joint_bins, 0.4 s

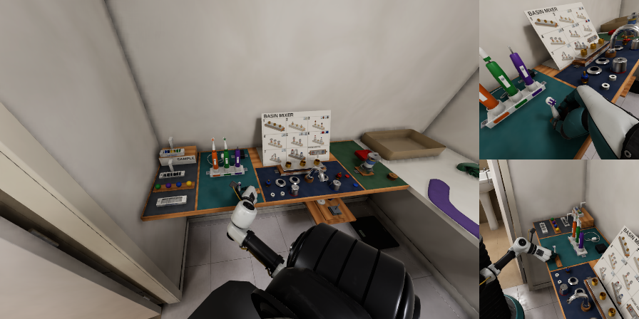R joints -14 15 109 -38 -63 130, 411 -411 23, 76 -8 -64, -10 -100 1, 0, tips 15 37 124, 16 59 125, 6 44 66, -10 41 58, -21 40 53. Torso joints 376. Base. Head -44 39. Camera 61 -64 636, 55 -54 -64, -69 -72 1

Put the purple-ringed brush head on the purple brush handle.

131 133 144 138 112 117 1 128 128 128 128 128 128 128 128 127 127 128 127 128 129 127 128 128 128 128 128 128
